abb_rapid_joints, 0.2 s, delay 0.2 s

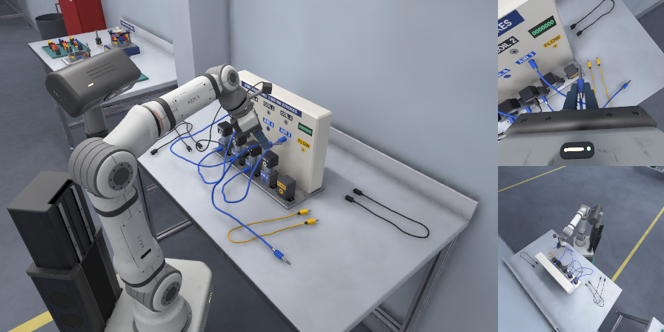R joints -63 -12 101 -23 71 50, 315 314 253, 49 13 -86, 28 -96 1, 13. Torso joints 312. Base. Camera 375 -575 811, -9 81 -58, 99 12 0
MoveAbsJ [-62.7,-12.4,101.2,-23.2,71.2,50.2], vmax, fine, tool0;
g_MoveTo 12.6;
Set_torso [311.6];
Set_base [0.0,0.0,0.0];

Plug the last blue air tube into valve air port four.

MoveAbsJ [-73.0,-9.3,102.8,-21.6,65.5,47.5], vmax, fine, tool0;
g_MoveTo 0.0;
